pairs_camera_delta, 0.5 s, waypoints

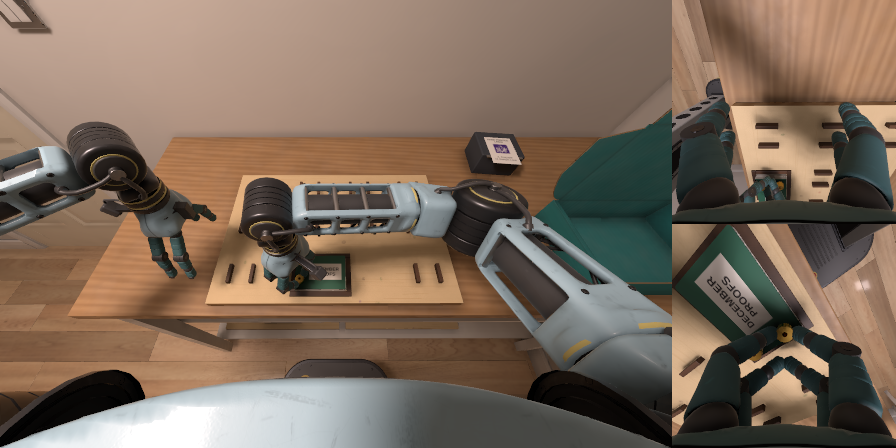R -91 104 513, 0 55 83, -58 68 -45, 12, tips 18 -13 131, 19 15 131, -19 6 128, -19 -6 128. L -292 37 492, 0 56 83, 1 -83 56, 112, tips 19 65 131, 19 -65 131, -19 -66 131, -19 65 131. Base. Head 0 56. Camera 540, 0 -56 -83

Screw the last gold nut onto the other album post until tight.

R: position x=-2 y=+2 z=-3 rotation rx=-0.1 ry=-6.5 rz=-9.9 grip=+17 thumb thumb_x=+0 thumb_y=-9 thumb_z=+0 index index_x=+0 index_y=+8 index_z=+0 middle middle_x=+0 middle_y=+11 middle_z=+2 ring ring_x=+0 ring_y=-11 ring_z=+2 | L: position x=+0 y=+0 z=+0 rotation rx=+0.0 ry=-0.1 rz=+0.1 thumb thumb_x=+0 thumb_y=+0 thumb_z=+0 index index_x=+0 index_y=+0 index_z=+0 middle middle_x=+0 middle_y=-1 middle_z=+0 ring ring_x=+0 ring_y=+0 ring_z=+0 | base forward=+0 left=+0 turn_left=+0.0
